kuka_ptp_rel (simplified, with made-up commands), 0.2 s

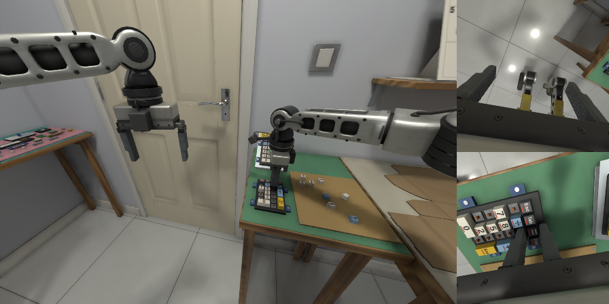R joints 103 28 -106 75 -77 84 -31, 532 -155 28, 0 0 -100, 97 -24 0, 22. L joints 121 37 -101 92 115 -97 54, 448 164 172, 0 0 -100, 0 -100 0, 110. Torso joints 261. Base. Camera 131 0 355, 88 0 -48, 0 -100 0

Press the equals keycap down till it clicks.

R: PTP_REL {A1 0.57, A2 -0.02, A3 0.41, A4 -0.24, A5 0.40, A6 0.81, A7 -0.17}
L: PTP_REL {A1 -0.02, A2 -0.02, A3 -0.01, A4 -0.05, A5 0.00, A6 -0.01, A7 -0.03}
